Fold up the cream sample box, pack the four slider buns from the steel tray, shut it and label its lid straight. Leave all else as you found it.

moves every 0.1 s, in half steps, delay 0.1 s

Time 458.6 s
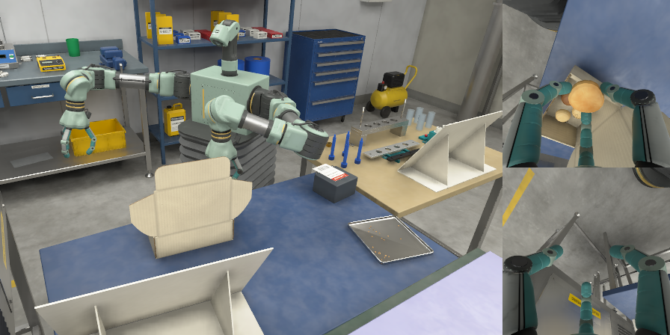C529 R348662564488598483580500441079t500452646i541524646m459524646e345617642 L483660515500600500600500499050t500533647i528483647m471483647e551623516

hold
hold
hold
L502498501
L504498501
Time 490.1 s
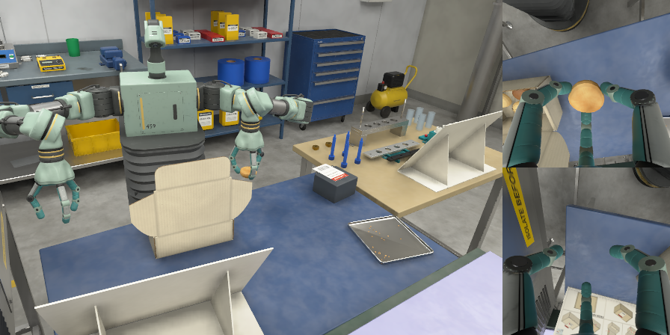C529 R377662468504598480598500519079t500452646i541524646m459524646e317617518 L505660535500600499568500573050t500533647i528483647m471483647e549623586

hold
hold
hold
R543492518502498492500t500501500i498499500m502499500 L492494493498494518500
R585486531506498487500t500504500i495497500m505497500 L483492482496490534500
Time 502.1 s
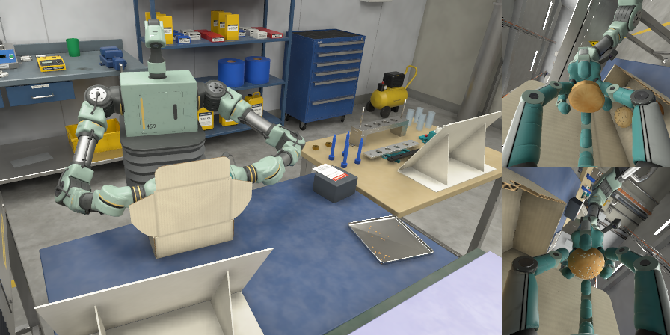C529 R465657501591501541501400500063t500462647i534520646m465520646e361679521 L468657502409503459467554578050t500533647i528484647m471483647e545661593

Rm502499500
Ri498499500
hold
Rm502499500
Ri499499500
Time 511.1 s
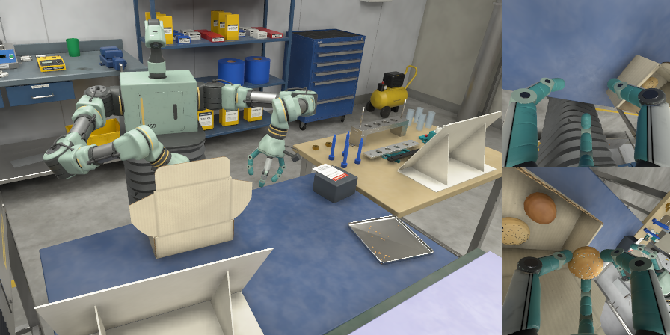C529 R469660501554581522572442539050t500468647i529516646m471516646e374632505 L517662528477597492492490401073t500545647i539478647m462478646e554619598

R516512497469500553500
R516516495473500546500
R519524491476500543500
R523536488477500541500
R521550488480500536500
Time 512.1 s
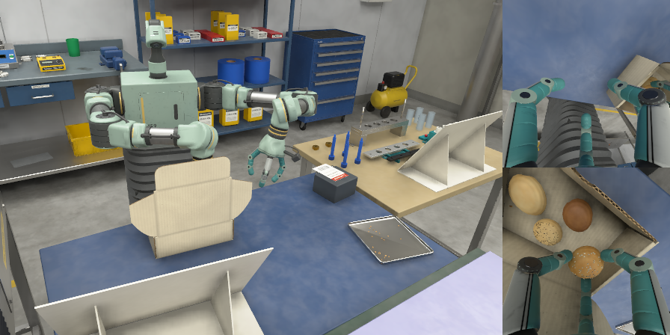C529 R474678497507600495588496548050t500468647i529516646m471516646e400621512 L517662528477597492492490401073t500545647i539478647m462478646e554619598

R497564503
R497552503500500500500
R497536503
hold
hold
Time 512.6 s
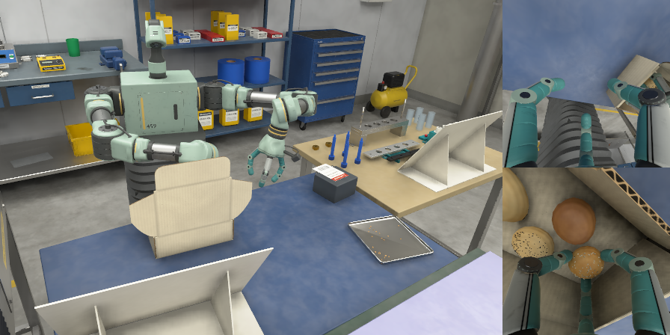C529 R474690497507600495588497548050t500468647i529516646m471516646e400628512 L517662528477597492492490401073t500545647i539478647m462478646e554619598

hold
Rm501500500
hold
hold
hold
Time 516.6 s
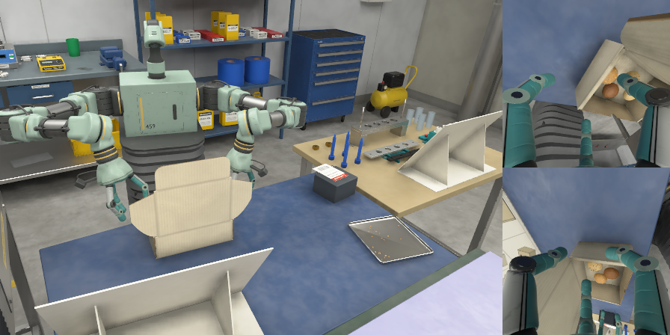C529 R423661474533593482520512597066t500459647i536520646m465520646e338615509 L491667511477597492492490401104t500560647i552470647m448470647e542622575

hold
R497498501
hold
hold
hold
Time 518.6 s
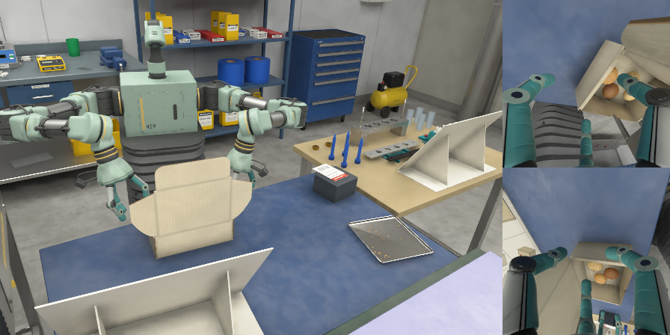C529 R423661474533593482520512597066t500459647i536520646m465520646e338615509 L491667511477597492492490401104t500560647i552470647m448470647e542622575

hold
hold
hold
hold
hold
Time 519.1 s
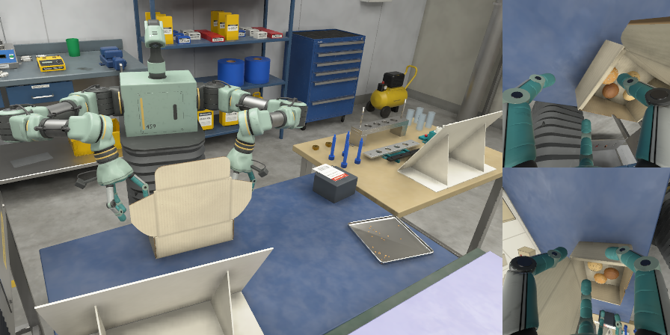C529 R423661474533593482520512597066t500459647i536520646m465520646e338615509 L491667511477597492492490401104t500560647i552470647m448470647e542622575

hold
hold
hold
hold
hold
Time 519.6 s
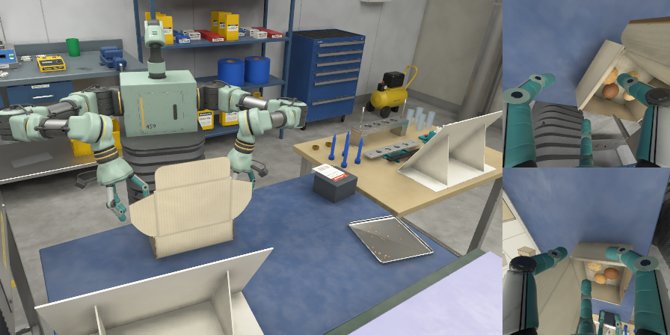C529 R423661474533593482520512597066t500459647i536520646m465520646e338615509 L491667511477597492492490401104t500560647i552470647m448470647e542622575

hold
hold
hold
hold
hold
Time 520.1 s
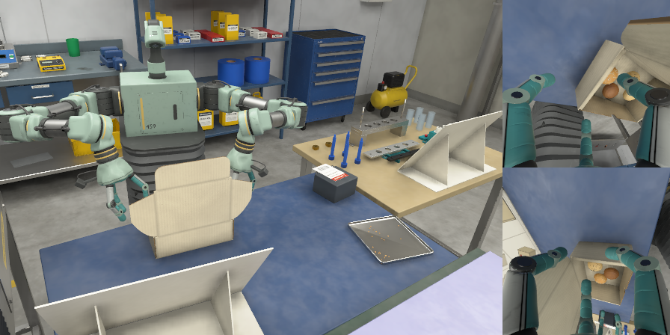C529 R423661474533593482520512597066t500459647i536520646m465520646e338615509 L491667511477597492492490401104t500560647i552470647m448470647e542622575

hold
hold
hold
hold
hold
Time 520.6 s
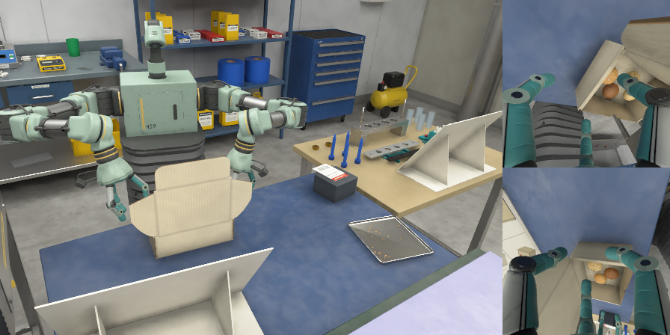C529 R423661474533593482520512597066t500459647i536520646m465520646e338615509 L491667511477597492492490401104t500560647i552470647m448470647e542622575

hold
hold
hold
hold
hold
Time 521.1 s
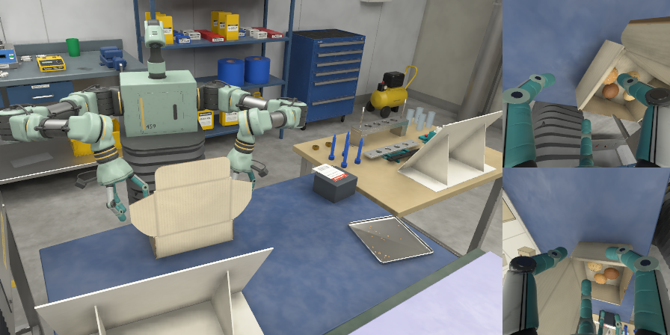C529 R423661474533593482520512597066t500459647i536520646m465520646e338615509 L491667511477597492492490401104t500560647i552470647m448470647e542622575

hold
hold
hold
hold
hold
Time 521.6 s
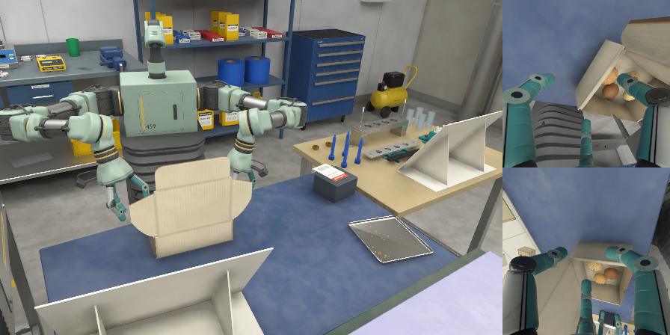C529 R423661474533593482520512597066t500459647i536520646m465520646e338615509 L491667511477597492492490401104t500560647i552470647m448470647e542622575

hold
hold
hold
hold
hold
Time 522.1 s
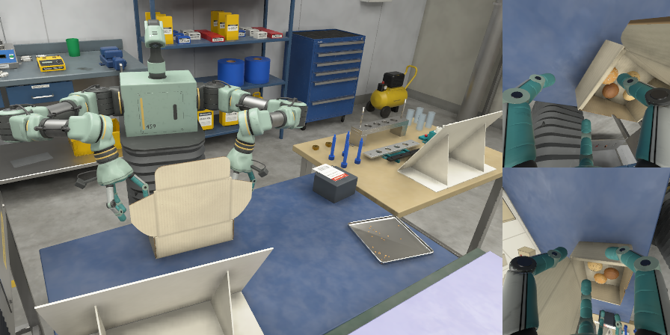C529 R423661474533593482520512597066t500459647i536520646m465520646e338615509 L491667511477597492492490401104t500560647i552470647m448470647e542622575

hold
hold
hold
hold
hold
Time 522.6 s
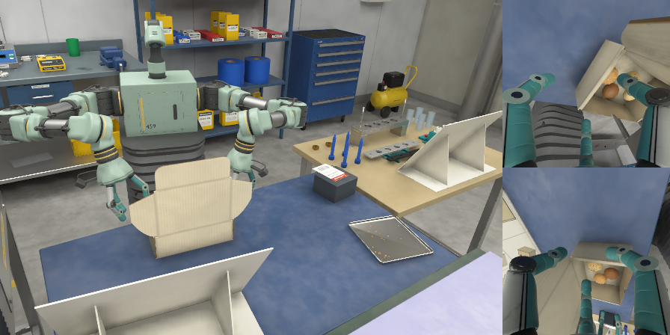C529 R423661474533593482520512597066t500459647i536520646m465520646e338615509 L491667511477597492492490401104t500560647i552470647m448470647e542622575

hold
hold
hold
hold
hold
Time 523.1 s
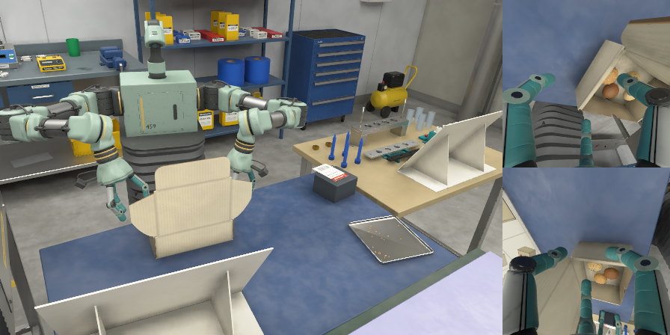C529 R423661474533593482520512597066t500459647i536520646m465520646e338615509 L491667511477597492492490401104t500560647i552470647m448470647e542622575

hold
hold
hold
hold
hold
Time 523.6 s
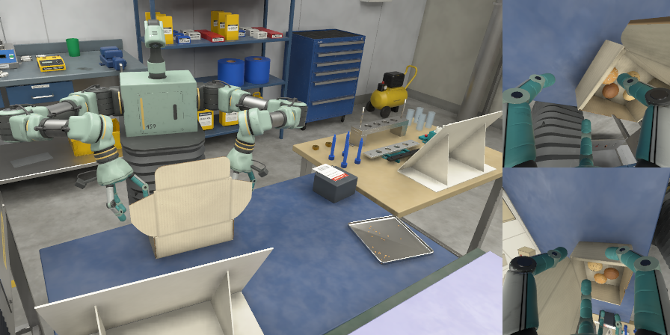C529 R423661474533593482520512597066t500459647i536520646m465520646e338615509 L491667511477597492492490401104t500560647i552470647m448470647e542622575

hold
hold
hold
hold
hold
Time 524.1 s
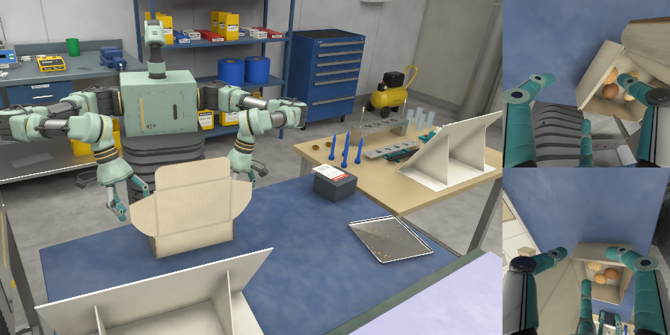C529 R423661474533593482520512597066t500459647i536520646m465520646e338615509 L491667511477597492492490401104t500560647i552470647m448470647e542622575

hold
hold
hold
hold
hold
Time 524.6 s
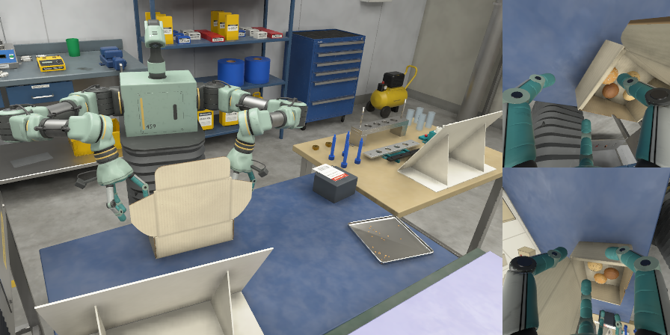C529 R423661474533593482520512597066t500459647i536520646m465520646e338615509 L491667511477597492492490401104t500560647i552470647m448470647e542622575

hold
hold
hold
R497498495498494499500t500493500i506504500m494504500 L499500502
R497498489496488499500 L499504502
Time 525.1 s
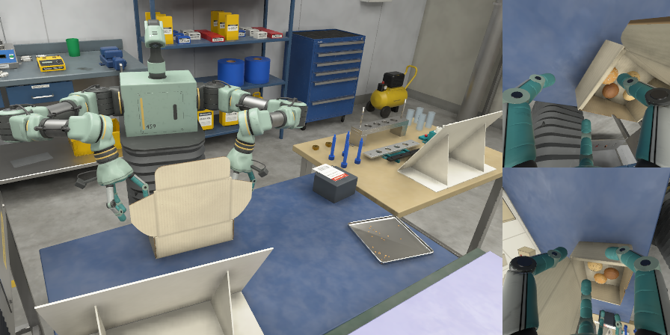C529 R423661474533593482520512597066t500459647i536521646m465520646e338615509 L491667511477597492492490401104t500560647i552470647m448470647e542622575

R495498484495482496500i505503500 L501508503
R493498481495480496500 L502508501
R494498479493480496500 L502508501
R494498479493480496500m499500500 L501508503
R494498479493482496500 L501510503
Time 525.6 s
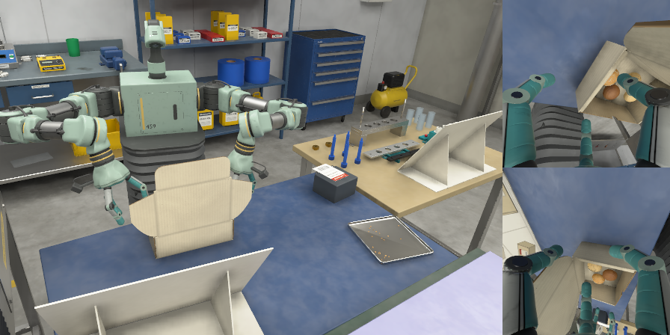C529 R422661470537592483508515599079t500452647i541524646m459524646e337616509 L492669511477597492492490401104t500560647i552470647m448470647e542623575

R493498481493482496500 L501510503
R493498481493482496500 L501508503
R493498481492480498500 L499508502
R494498479494480498500 L497508501
R496498480494480498500 L497508501
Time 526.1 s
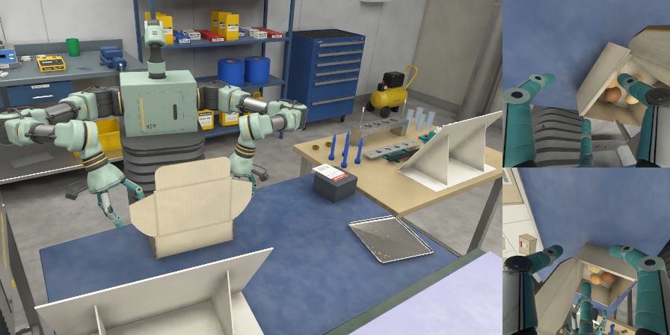C529 R421661466541590484497519598079t500452647i541524646m459524646e336618509 L492671511477597492492490401104t500560647i552470647m448470647e542625575

R496498480493480496500 L497508501
R499498483493482496500 L497510501
R514498496 L497514501
R534496513 L497518501
R551496524 L499520502
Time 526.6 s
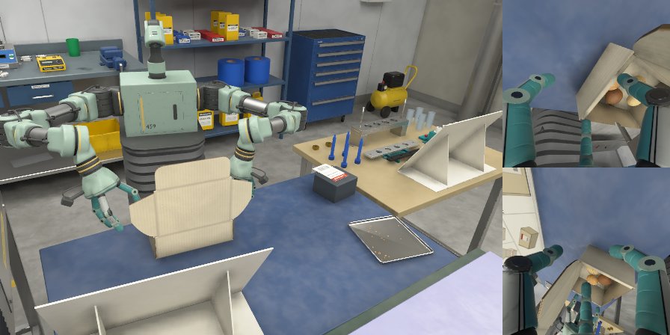C529 R421661462544588486485523596079t500452647i541524646m459524646e336619509 L492674511477597492492490401104t500560647i552470647m448470647e542626575

R554496527500498500500 L499522502
R542498519 L501522503503500499500
hold
L499520502
R502500501
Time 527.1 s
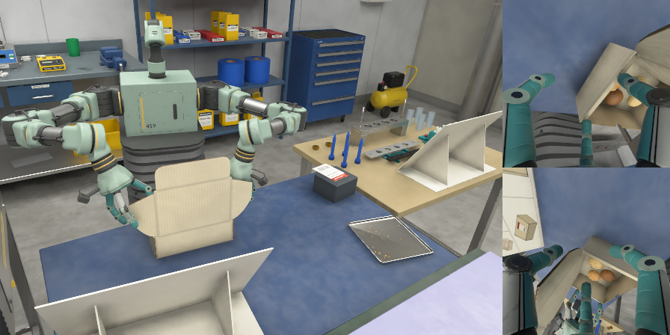C529 R430661466545588486484523596079t500452647i541524646m459524646e342619507 L491675511476597490491488401104t500560646i552470647m447471646e542627576

Lm501499501
hold
Lm501499501
Lm501498501
hold
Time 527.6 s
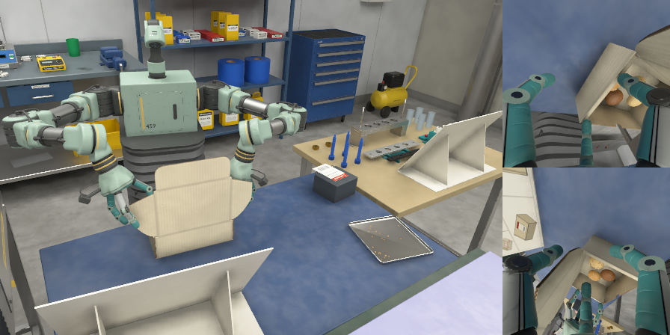C529 R430661466545588486484523596079t500452647i541524646m459524646e342619507 L491675511476597490491488401104t500560646i552470647m447471646e542628576

hold
R502498501
Lt500500501m502498502
hold
hold
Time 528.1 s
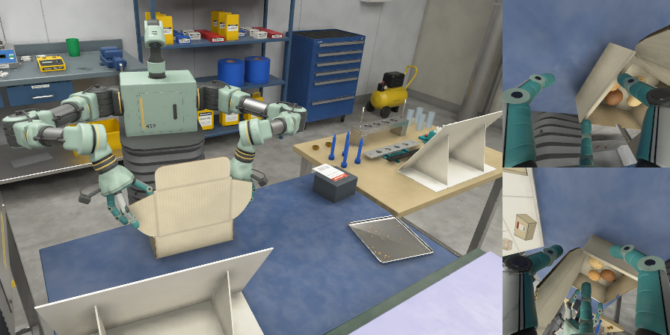C529 R430661466545588486484523596079t500452647i541524646m459524646e342619507 L491675511476597490491488401104t500560647i552470647m448470646e542627576

hold
R500498500
R502498501500502500500
R507498504498520499500
R514498509499540497500
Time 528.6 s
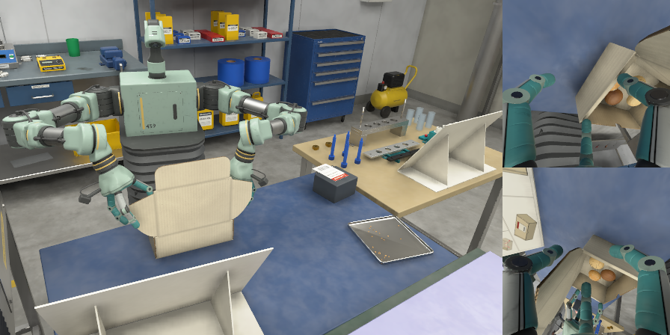C529 R430661466545588486484523596079t500452647i541524646m459524646e343619507 L491675511476596491492488401104t500560647i552470647m448470647e542627576

R519498512497558497500 Lm502497500
R523496513497566497500 Lt500501500
R524496516497570497500
R524496516499572497500
R522496517499570497500 L501520503
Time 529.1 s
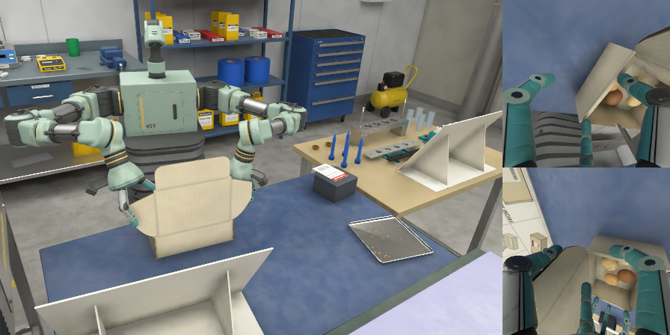C529 R434661468537587468523525594080t500452647i541524646m459524646e346617507 L491675511476597490492488401104t500560647i552470647m448470647e542628576

R521496521499568497500
R519496525499568497500
R518498531498570499500
R521498532498570499500
R525498535499570502500t500502500m497500501 L499522504
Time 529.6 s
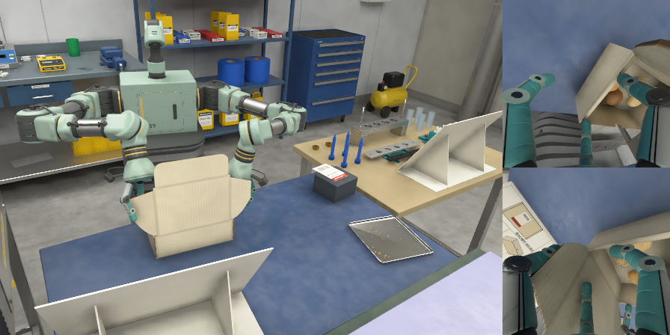C529 R437661472519587454564524573079t500451647i541524646m461524646e358612506 L491675511476597490492488401104t500560646i552470647m448470646e542628576

R534498540499566502500m496500501
R545498543499560502500
R553498546500542500500t500502500m496500500
R557498545500520500500m496501500
R556498541500496500500 Lt500502501
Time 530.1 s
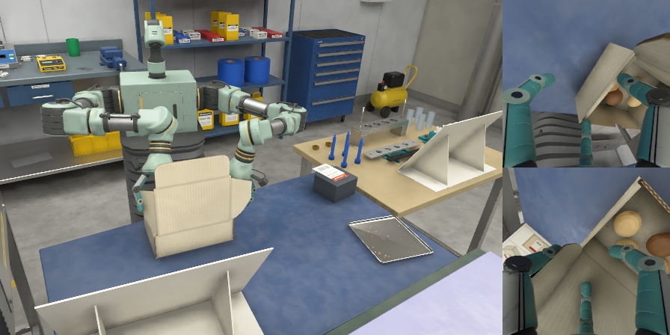C529 R444661480500587450587525542080t500452647i541524646m458523647e376608507 L491675511476596490492488401104t500560646i552470647m448470646e542628576

R556498536500476500500m499501500
R552498527500456500500m501500500
R549500517500440500500m502500500
R541500502500428500500t500503499 L499520502
R531500489500422500500 Lm502497501
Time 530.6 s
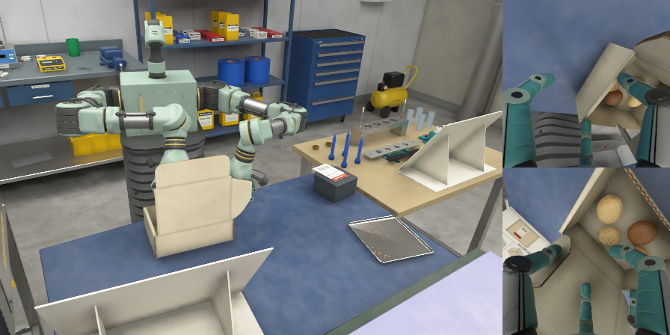C529 R455661485511587451575525561081t500451647i541524646m458524647e379610507 L491675511476596490492488401104t500560647i552470647m448470646e542628576

R522500471500422500500t500503499
R515500459501426498500
R507500463501446498500t500502500 Lt500502500
R504500474
Rt500500501
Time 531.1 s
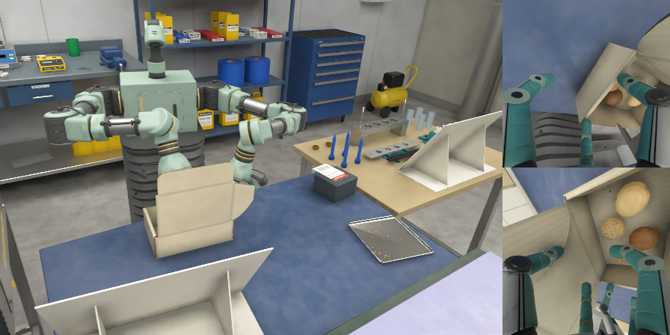C529 R459661480532587462539525589078t500455646i541524646m458524647e371615505 L491675511476596490492488401105t500561647i552470647m447470647e542628576

Rt500498501 Lt500501500
R503500499498498499500 Lm503496501
Rt500497501
R500500500t500497501 Lm504496501
Rt500497501
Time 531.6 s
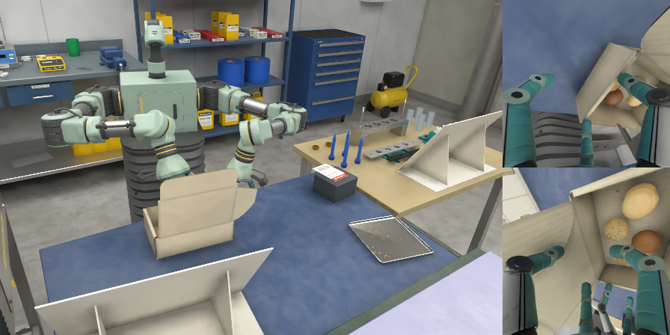C529 R460661479533586463536525590079t500454647i541524646m458524647e370616505 L491675511476596490492488401105t500561647i552470647m447471647e542628576

Rt500497500
Rt500496500
Lt500500501m505495501
R497498503502510501500t500490500i506503500m495503500 Lt500500501
R492498518502536501500t500479499i513507500m488507500 Lt500500501
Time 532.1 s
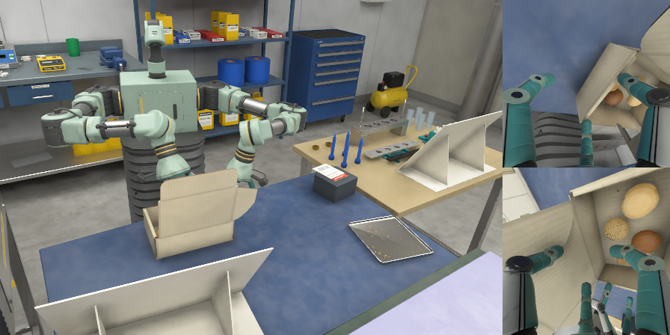C529 R460661480534586462536525590079t500453647i541524646m458524647e370616505 L492675511476596490492488401105t500561647i552470647m447471647e542628576

R488496532502560501500t500469497i519511500m481511500 Lt500500499
R481496540500578500500t500462494i523513500m478513500
R474494536500582500500t500471494i518511499m482510499 Lm506496501
R463484526500578500500t500487497i511506499m489506499 Lt500500501
R456466520500566500500t500501502 Lm506496500
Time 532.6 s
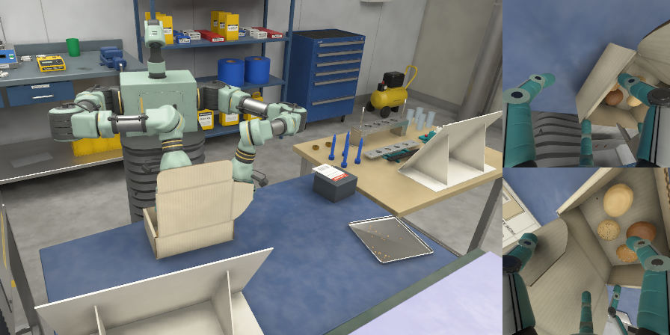C529 R456661485515587453570524567142t500409641i568539647m432539647e378609507 L492675510475596491492488401105t500560646i552470647m447470647e542628575

R457434522499544502500t500508505 L499520504
R462408528499524502500t500509504
R467392532499512502500
R464402527500498500500 L499518504
R459442510501472503500 L499516504m507496501
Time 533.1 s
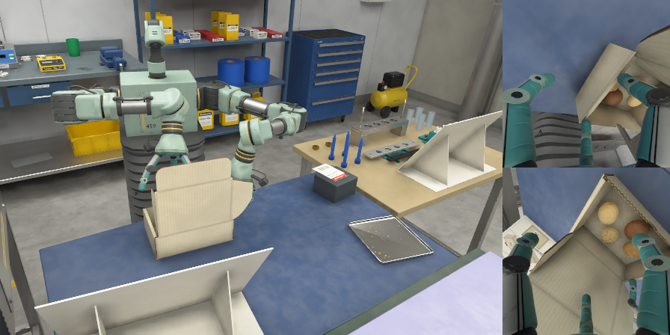C529 R448646490502587450584525547142t500418646i571540646m429541647e377596510 L492675510476596490492488401105t500560646i552470647m447470646e542628576

R450486491503448503500 L499512504
R444516478503430503500 L499508504
R441526473503424503500 L499504504
R441530475503422503500 L499502504
R443528476503422503500 L499498504
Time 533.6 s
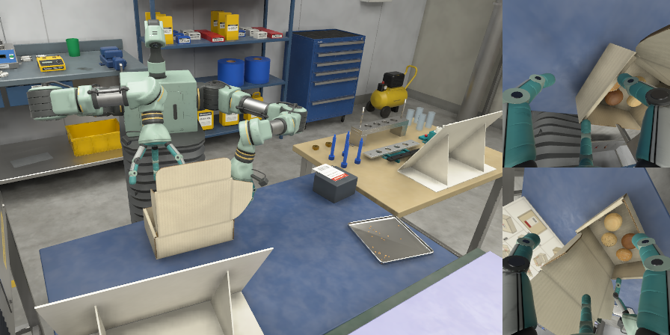C529 R439644488519588456560525576142t500418646i571540646m429541647e356602508 L492675510476597491493489401104t500560647i552470647m448468647e542627575

R443530476503422503500 L499496504
R445530475503422503500 L499492504m505499501
R446530473503422503500 L499490504m503500500
R450532474501422503500 L499486502m500502500
R457536476501422503500 L499484502m496503500
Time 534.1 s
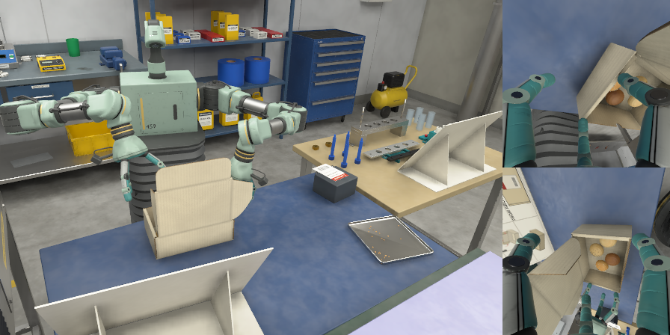C529 R428651483536590474511524596142t500418646i571540646m429541647e338612510 L492674511477597492492490401102t500560647i552470647m454466647e542626575

R465542477501422503500 L499484502m494503500
R478548476503422503500 L499486502
R486554477503422503500 L499486502m497501499
R492556479503422503500 L499486502
R494558479501420503500 L499486502
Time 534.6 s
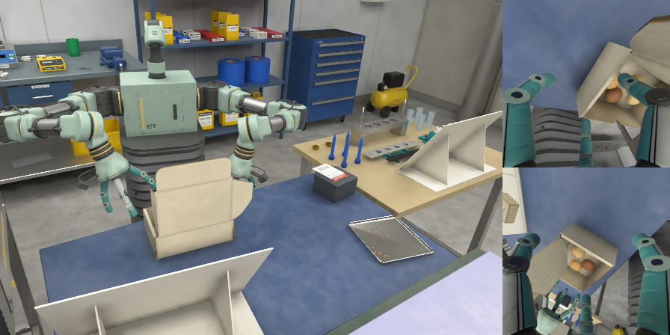C529 R423660478542591498460521589142t500418646i571540646m429541647e336618509 L491672511477597492492490401104t500560647i552470647m448470647e541624575

R496558480501420503500 L499486502
R497552484501430503500 L499488502
R499534491501452503500
hold
hold
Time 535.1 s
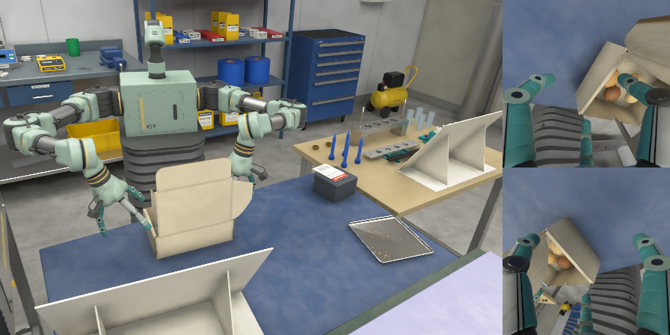C529 R422671475537591518424519562142t500418646i571540646m429541647e344621507 L492670510477597492492490401104t500560647i552470647m448470646e541623575

R497498501498498499500 L499496504
hold
hold
hold
hold
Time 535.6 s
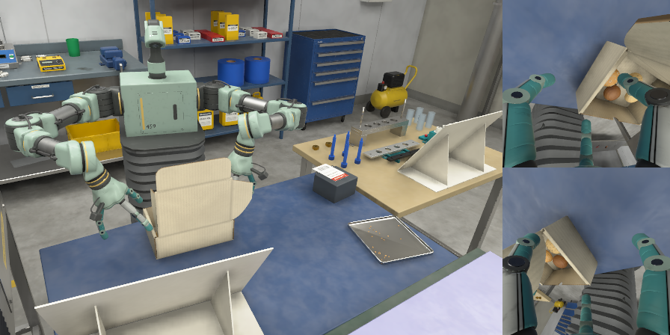C529 R422671475537591518422519560142t500418646i571540646m429541647e344621507 L491670511477597492492490401104t500560647i552470647m448470646e541623575

L501498503
R499498504 L502498501
hold
hold
L499498502
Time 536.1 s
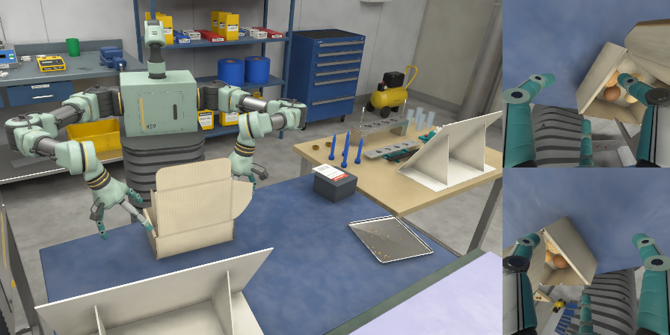C529 R422671475537591518423519560142t500418646i571540646m429541647e344621507 L492670511477597492492490401104t500560647i552470647m448470646e541623575

hold
hold
hold
R501496504
hold
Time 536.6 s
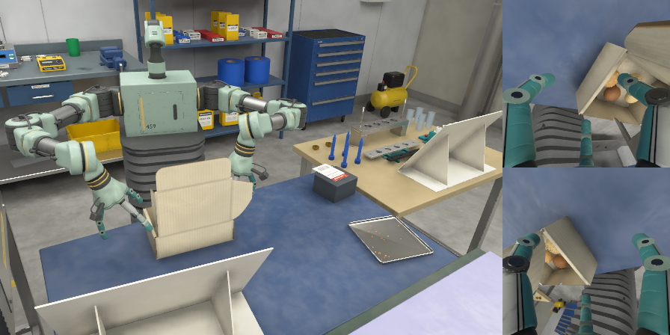C529 R422671475537591518423519560142t500418646i571540646m429541647e344621507 L492670510477597492492490401104t500560647i552470647m448470646e541623575

hold
hold
hold
hold
hold
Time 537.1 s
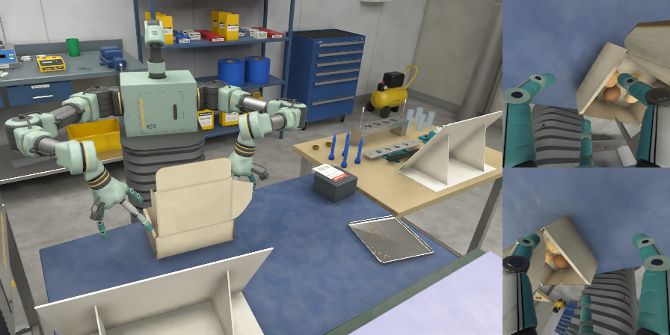C529 R422671475537591518423519560142t500418646i571540646m429541647e344621507 L492670511477597492492490401104t500560647i552470647m448470646e541623575

hold
hold
hold
hold
hold
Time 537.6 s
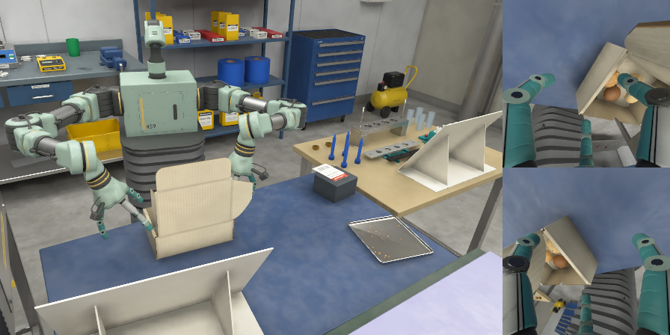C529 R422671475537591518423519560142t500418646i571540646m429541647e344621507 L492670510477597492492490401104t500560647i552470647m448470646e541623575

hold
hold
hold
hold
hold
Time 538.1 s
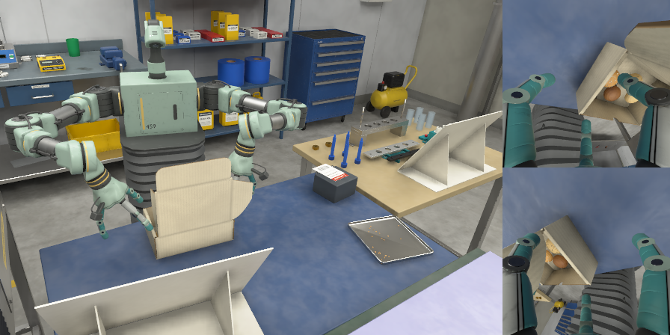C529 R422671475537591518423519560142t500418646i571540646m429541647e344621507 L492670510477597492492490401104t500560647i552470647m448470646e541623575

hold
hold
hold
hold
hold
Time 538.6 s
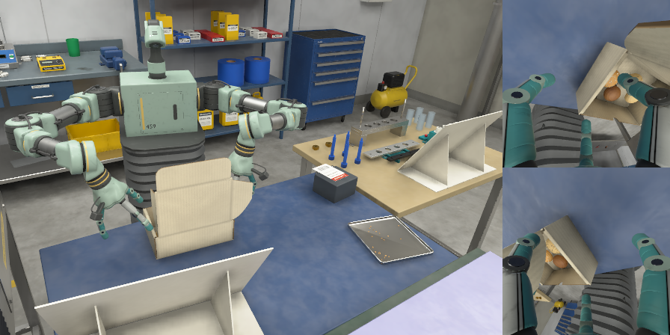C529 R422671475537591518423519560142t500418646i571540646m429541647e344621507 L492670510477597492492490401104t500560647i552470647m448470646e541623575

hold
hold
hold
hold
hold
